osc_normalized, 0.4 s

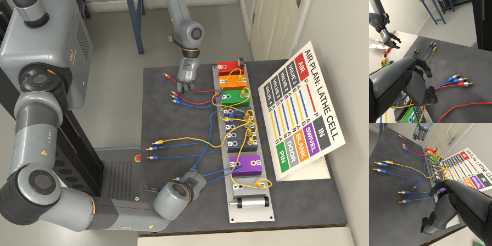R 438 -348 119, 0 -1 -100, 57 82 -1, 39, tips 17 9 116, 27 84 117, 6 44 75, -13 40 67. L 445 90 104, 10 4 -99, 30 95 7, 13, tips 17 -26 107, 26 -67 109, 6 -44 75, -13 -40 67. Base. Camera 452 -737 1137, -2 54 -84, 100 -4 -5

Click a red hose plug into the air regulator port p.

[0.000, 0.000, 0.000, 0.000, 0.000, 0.000, 0.18, 0.000, 0.000, 0.000, 0.000, 0.000, 0.000, 0.000, 0.000, 0.000, 0.000, 0.000, 0.000, -0.156, 0.290, -0.102, 0.191, 0.281, -0.268, 0.73, 0.000, 0.000, 0.000, 0.000, 0.000, 0.000, 0.000, 0.000, 0.000, 0.000, 0.000, 0.000, 0.000, 0.000, 0.000]
